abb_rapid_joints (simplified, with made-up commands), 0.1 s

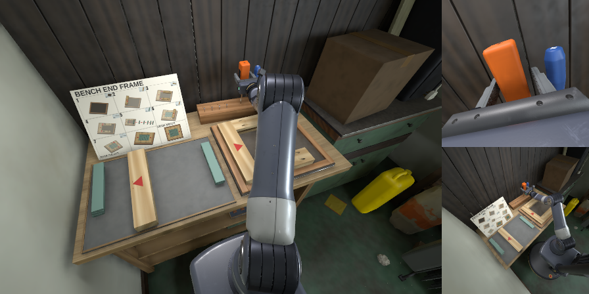R joints 27 59 63 144 38 -150, 788 -274 219, 100 -9 0, -9 -100 0, 64. Torso joints 507. Base. Head -20 49. Camera 16 125 680, 62 -23 -75, -35 -94 0
MoveAbsJ [26.7,59.0,63.3,144.0,38.3,-150.3], v10, fine, tool0;
g_MoveTo 63.8;
Set_torso [506.5];
Set_base [0.0,0.0,0.0];
Set_head [-20.3,48.7];

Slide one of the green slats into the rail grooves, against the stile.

MoveAbsJ [28.1,54.5,72.4,145.3,42.8,-153.0], v400, fine, tool0;
Set_base [0.0,0.1,0.0];
Set_head [-20.2,48.6];
